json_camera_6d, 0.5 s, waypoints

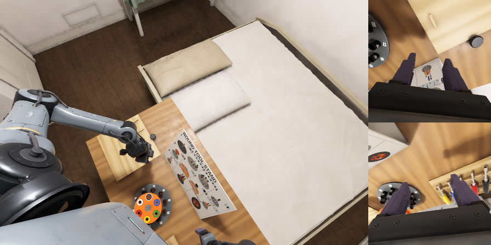R 77 527 697, -24 41 88, 27 90 -35, 80. L -193 181 855, 3 37 93, 13 -92 36, 54. Base. Camera 1012, 0 -36 -93
{"right": {"position": [0.077, 0.527, 0.697], "rotation": [0.933, -0.152, 0.327, 0.268, 0.899, -0.346], "gripper": 0.080}, "left": {"position": [-0.193, 0.181, 0.855], "rotation": [-0.990, -0.114, 0.078, 0.135, -0.922, 0.363], "gripper": 0.054}, "base": [0.000, 0.000, 0.000]}

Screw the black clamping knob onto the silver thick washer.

{"right": {"position": [0.077, 0.528, 0.697], "rotation": [0.933, -0.152, 0.327, 0.268, 0.899, -0.347], "gripper": 0.080}, "left": {"position": [-0.201, 0.076, 0.966], "rotation": [-1.000, 0.017, -0.008, -0.019, -0.930, 0.366], "gripper": 0.054}, "base": [0.000, 0.000, 0.000]}
